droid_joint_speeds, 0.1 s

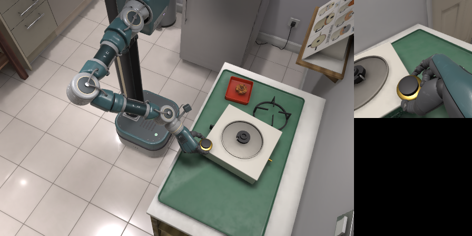R joints 53 90 -86 115 1 -31 154, 514 -378 101, 57 46 -68, 62 -79 -1, 34, tips 14 13 124, 16 79 125, 7 43 69, -10 40 61, -21 40 56. Torso joints 720. Base. Camera 610 -937 1216, -20 48 -85, 90 43 3

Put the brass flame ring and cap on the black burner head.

[0.14, -0.19, 0.17, 0.14, 0.50, -0.60, -0.35, 0.80, 0.000, 0.000, 0.000, 0.000, 0.000, 0.000, 0.000, 0.000, 0.000, 0.000, 0.000, 0.000, 0.000, 0.000, 0.000, 0.000, 0.000, 0.000, 0.00]
